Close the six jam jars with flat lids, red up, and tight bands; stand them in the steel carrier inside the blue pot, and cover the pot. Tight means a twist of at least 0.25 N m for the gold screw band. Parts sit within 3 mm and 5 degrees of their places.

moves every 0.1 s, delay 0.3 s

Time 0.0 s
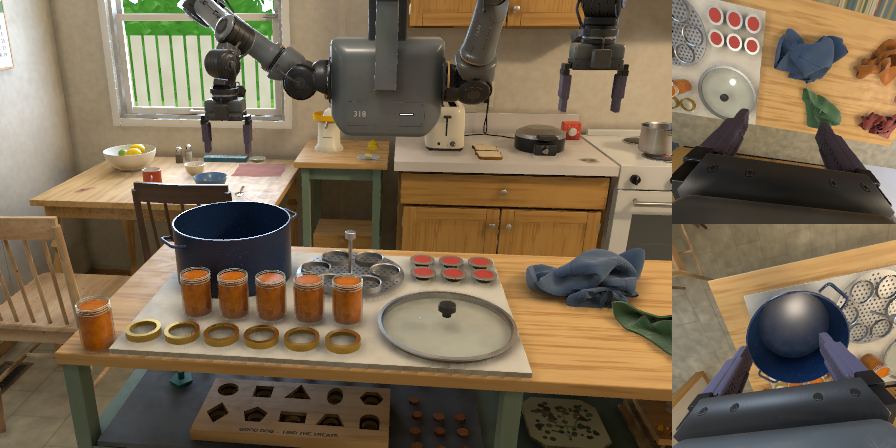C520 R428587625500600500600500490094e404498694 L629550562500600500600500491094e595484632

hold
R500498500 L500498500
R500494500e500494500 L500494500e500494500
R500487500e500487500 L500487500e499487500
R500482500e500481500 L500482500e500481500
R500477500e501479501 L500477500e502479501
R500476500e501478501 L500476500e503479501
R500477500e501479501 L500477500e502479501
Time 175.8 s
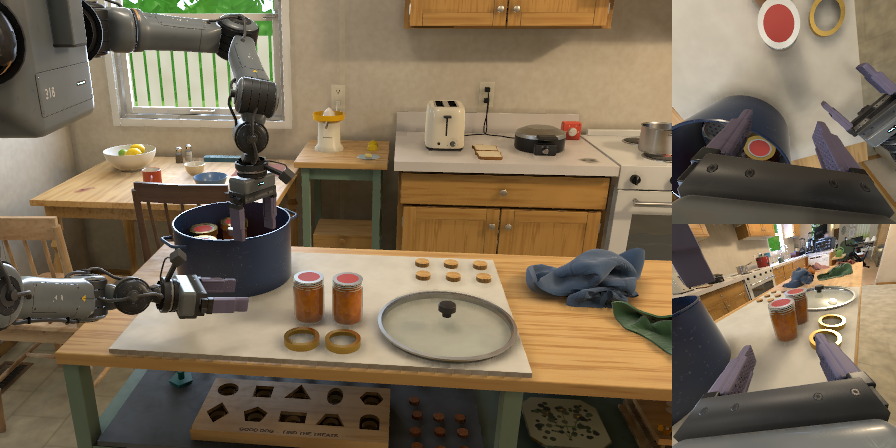C520 R449640528588521542543500410084e375593434 L455617555499600500446500416085e440517619

L531527455500466500500
L527538461500471499500
L522546470500477499500
L513549483500486499500
L506547494500494499500
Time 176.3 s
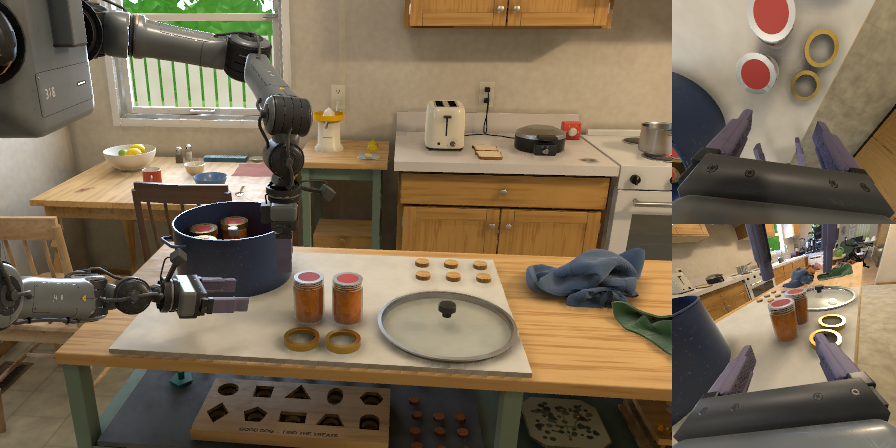C520 R449640529588521542543500410084e375593434 L474624528499600500513500401085e449527590

L502537500
L501526501
L501514501
L500505501
L501501501
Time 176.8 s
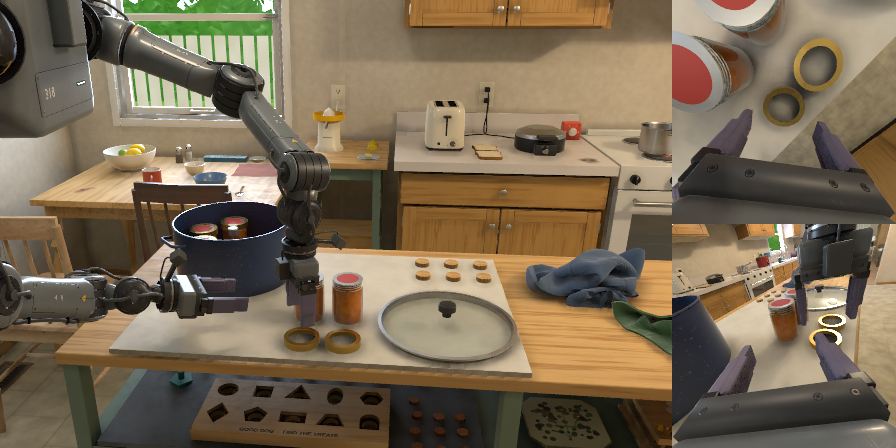C520 R449640528588521542543500410084e375593434 L480647519499600500536501407085e446542571

hold
hold
L501505502
L501510503
L500516501
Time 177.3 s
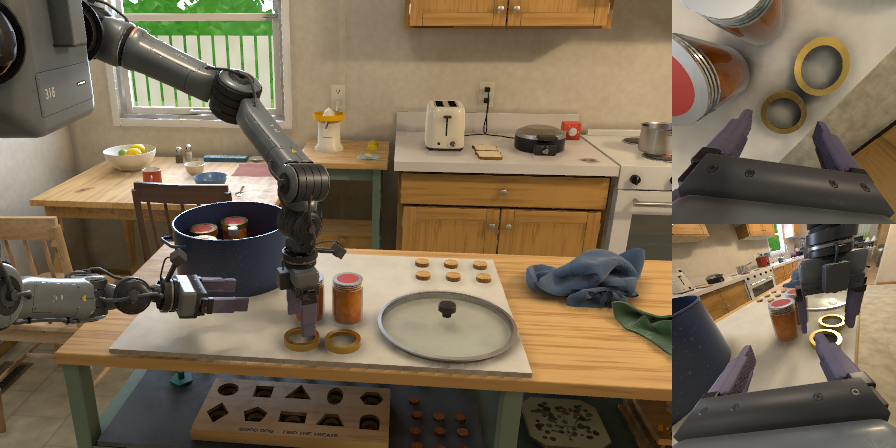C520 R449640528588521542543500410084e375593434 L481651519499600500536500407085e445544570

L500520500500500499500
L500517499
L500511500500500499478
L501506500
L500503500500500500500
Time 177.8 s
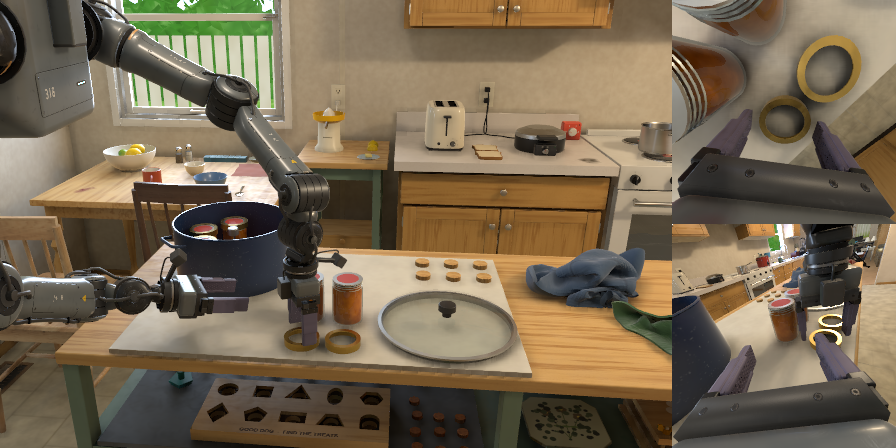C520 R449640528588521542543500410084e375593434 L481658519500600500536500407085e443547567

L500502500
hold
hold
L500501500500500500490
hold
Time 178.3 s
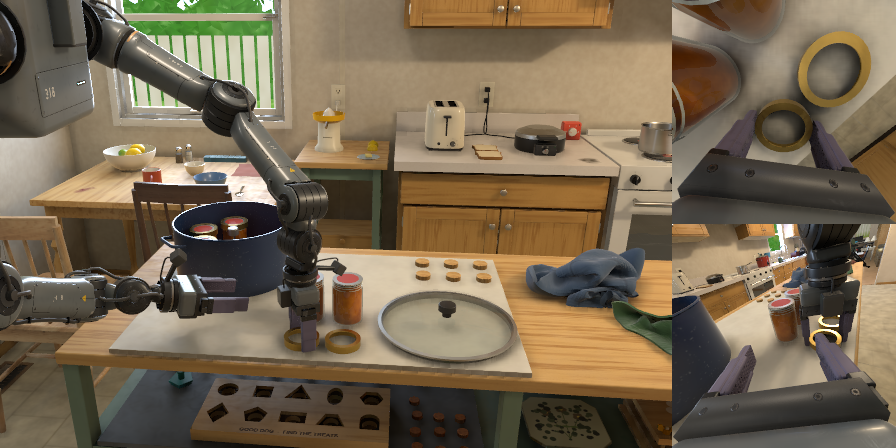C520 R449640529588521542543500410084e375593434 L481661519500600500535500407073e441549565

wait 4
L499498500
L499492500500499500500
L500479501500496500500e509486513
R501500501 L501466503500490500500
R504501502 L500457507500477501500
R509502505 L499454511500464501500
R521505510 L500458513500455500500
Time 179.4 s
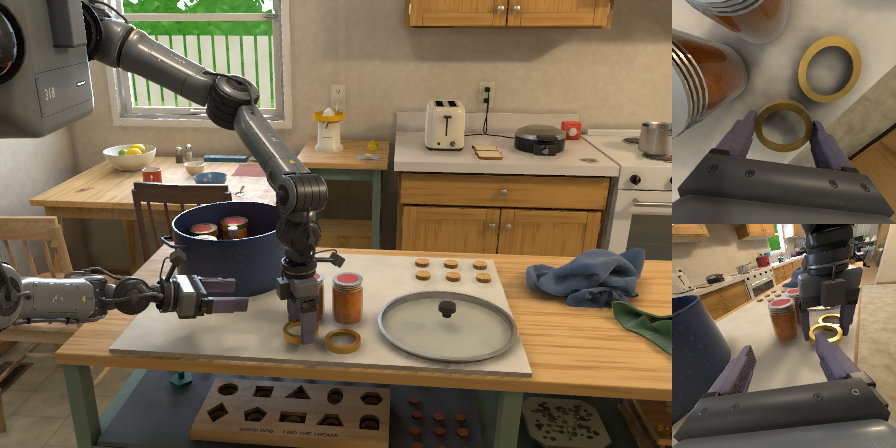C520 R449640528588521542543500410084e375593434 L481655519501600500540500408073e443547568

R533508515 L500464514500451500500e505484522
R541509519 L500476514500449501500e505481516
R542509519 L500488514500448501500e503486512
R533508516 L498497515500448501500e499497514
R523506511 L499499514500448500500e499498513
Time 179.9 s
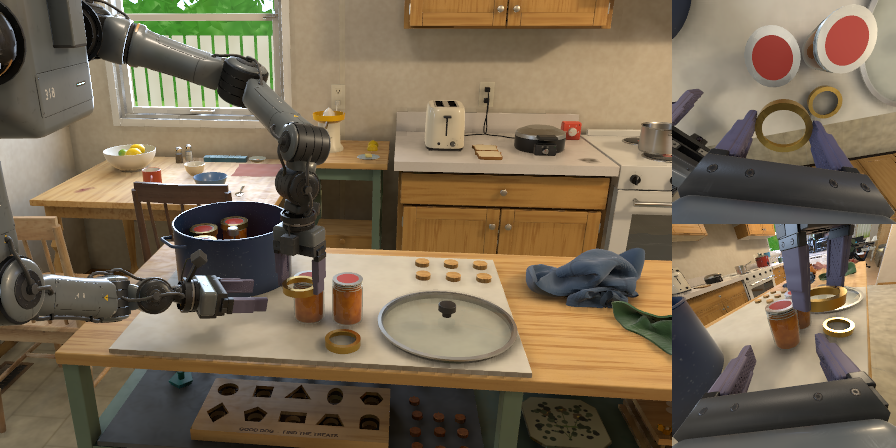C520 R460643534588521542543500410084e380594440 L481632526501600500592499462073e447538584

R512503506 L498501514500448500500e498500513
L499500513500449500500e498498512
L499501514500449501500e496502513
L500500514500448500500e497501512
R500501500 L499500514500448500500e497501513
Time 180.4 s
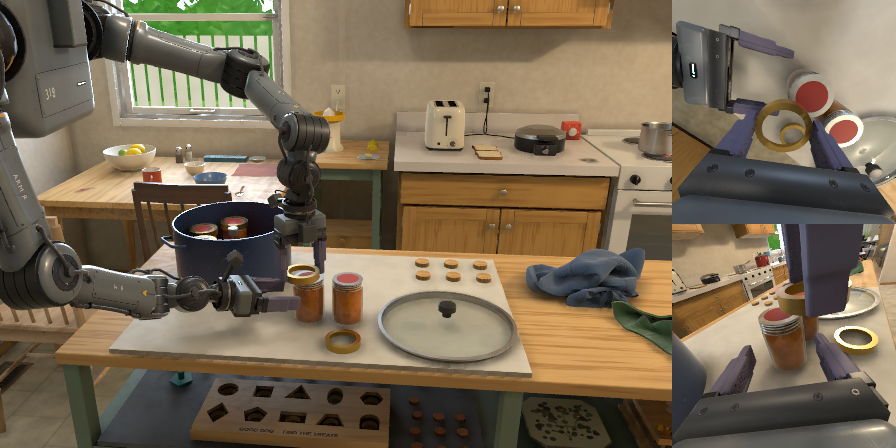C520 R474645541588521542543500410084e388593452 L480631534500600500576500565073e446534593

L499500513500451500500e495505513
L499500511500458500500e493508513
L500500508500466500500e495507508
L500504505500479500500e497505504
L500506503500490500500
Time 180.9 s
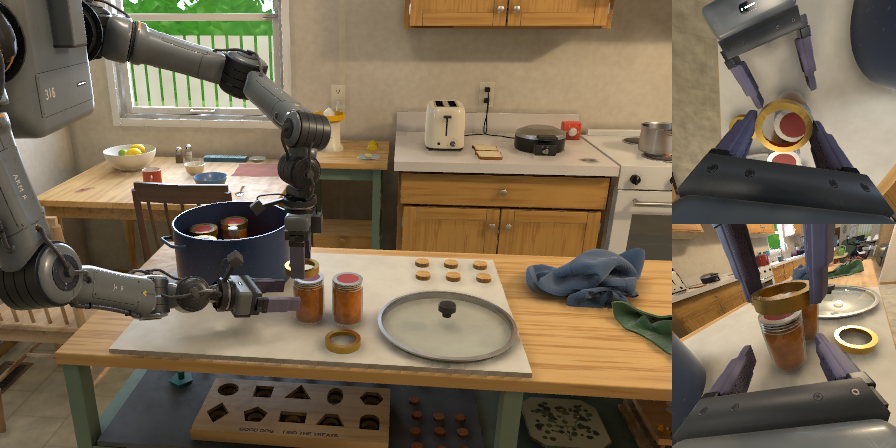C520 R474646541588521542543500410084e388593452 L480631541500600500501500600073e445536598

L500505501
hold
hold
L500500500
hold
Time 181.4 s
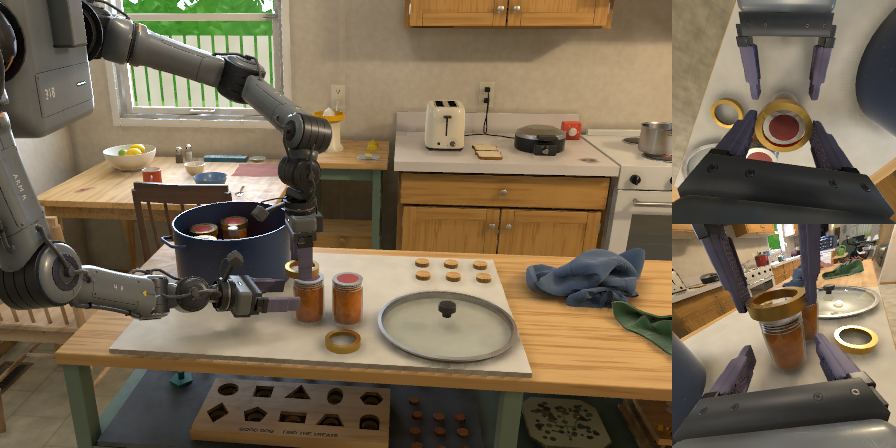C520 R474646541588521542543500410084e388593452 L479633543500600500473500596073e443538601

hold
R504500501
R508501503
R516503507
R521505510
R521505510500499500500
R516504508
R511503505
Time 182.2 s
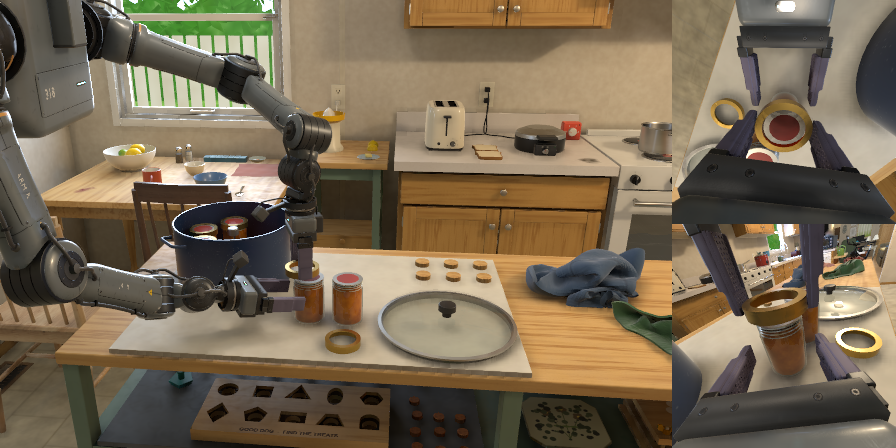C520 R477647542588521542543500410084e390593455 L479633543500600500474500596073e443538601

R508502504500500500473
R505501502
R503501501
hold
hold
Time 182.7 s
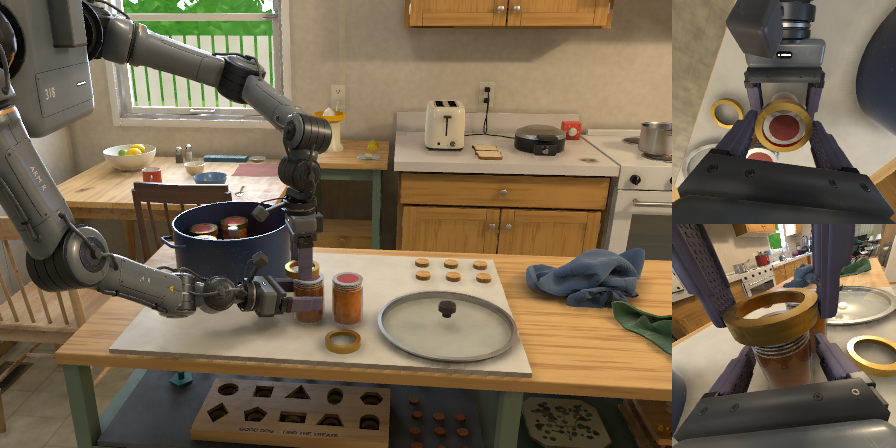C520 R486648546588520543544500410084e395591463 L479633543500600500474500596073e443538601

R500500500500500501490
R500500500500500501490
R500500500500500500500
R498500499
R496500498
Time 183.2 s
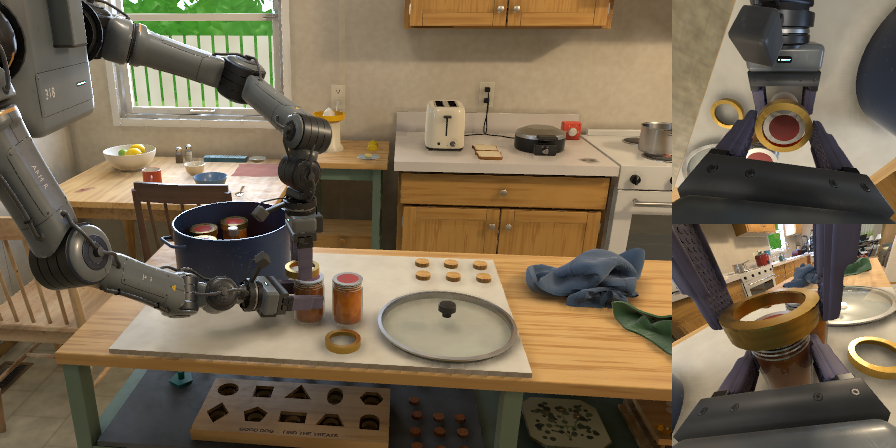C520 R486649546588521543543500410068e396590463 L479633543500600500474500596073e443538601

R493500497
R491500496
R493500497
hold
R499500500
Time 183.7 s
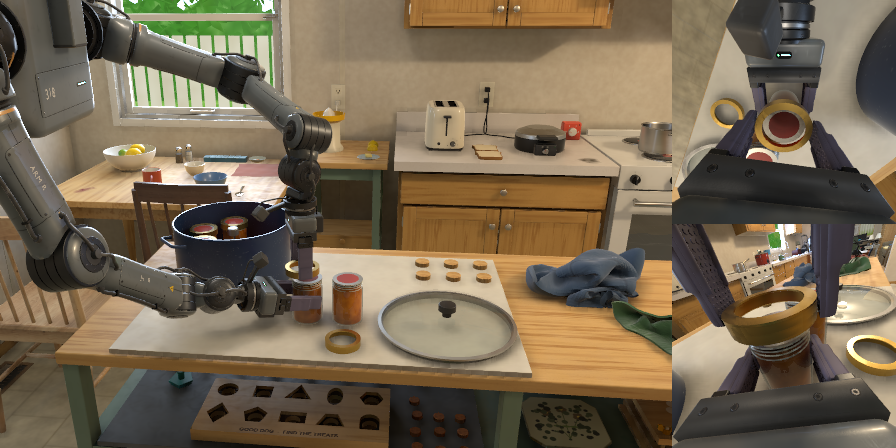C520 R484649545588521543543500410068e394591461 L479633543500600500474500596073e443538601

hold
hold
L500506501
L501511501
L500512501
L500510500500500499500
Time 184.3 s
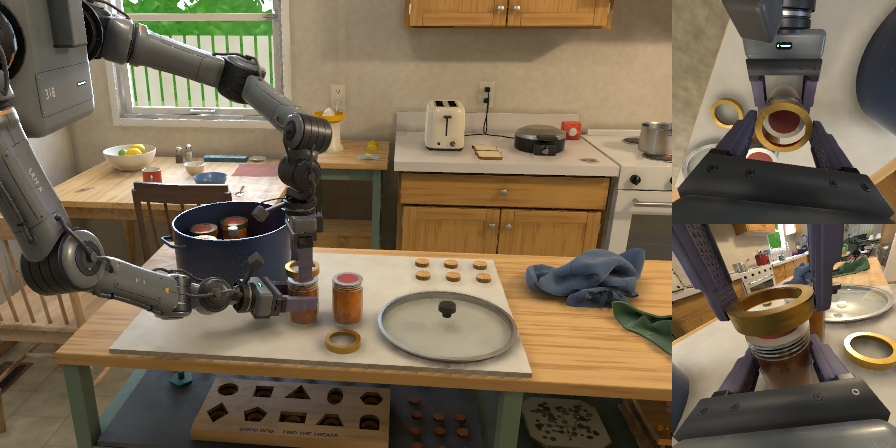C520 R483649545588521543543500410068e394591461 L480633543500600500474500596073e443538601

L500508500
hold
L500502500
hold
hold
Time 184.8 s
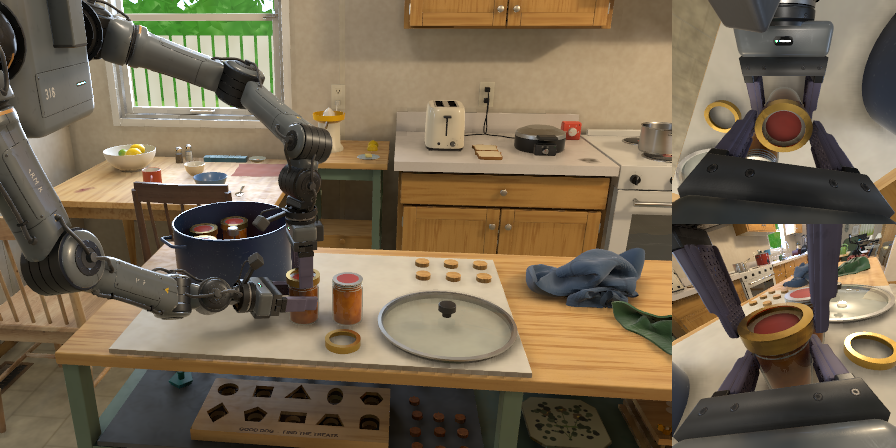C520 R483649545588521543544500410068e394591461 L480638543500600500474500596073e442541600

L500502500500504500500
R500499500500499500500 L500502500500510500500
R499499500500497500500 L500502500500524500500
R499500500500495500500 L500503501500539500500
R499499501500494500500 L500503501500548500500e505487498
R499499501500493500500 L500503501500553500500
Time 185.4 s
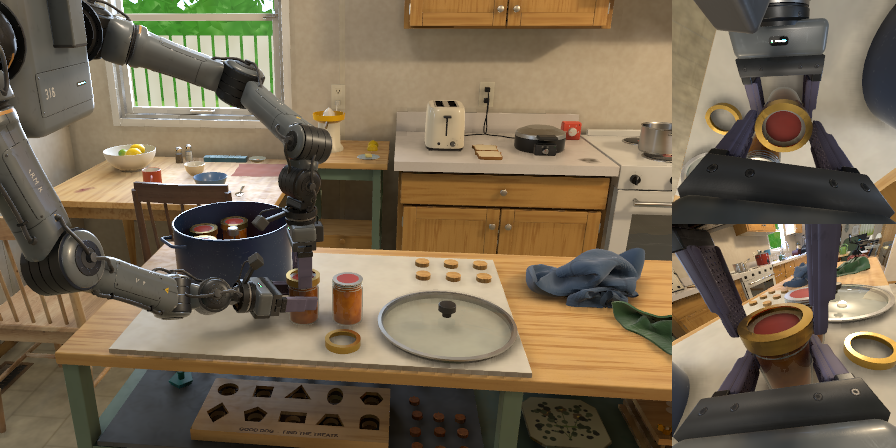C520 R483649545588521543544500410068e394591460 L480638543500600500480500598073e442541600

R498499501500493500500 L500503501500556500500
R498499501500493500500 L500503501500556500500e506486495
R498499502500493500500 L500503501500556500500
R498499501500493500500 L500502501500556500500
R498499502500493500500 L500502500500556500500e505485492
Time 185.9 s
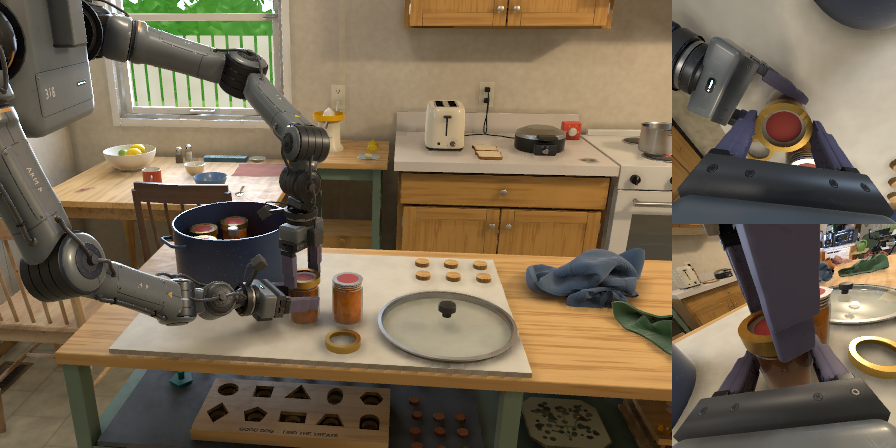C520 R483649545583521552553500415068e397591454 L480638544500600499564500576073e445535598

R498499501500493500500 L500502500500556499500
R498499502500493500500 L500502500500556499500e506484489
R499499501500493500500 L500502499501555499500
R499499501500493500500 L500502499500555499500
R499499501500493500500 L500502499500556500500e502492493
